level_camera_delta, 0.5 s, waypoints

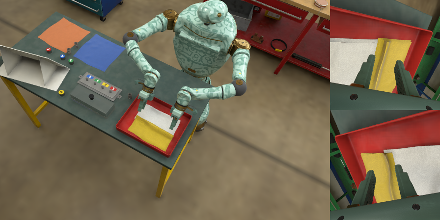R -21 1343 817, -26 83 -49, 39 55 73, 35. L 167 1345 708, -24 84 -49, -39 -54 -74, 35. Base. Camera 2271, 8 85 52, 100 -9 0

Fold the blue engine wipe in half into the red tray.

R535471561518500491511 L534471562518500491511 B500501500
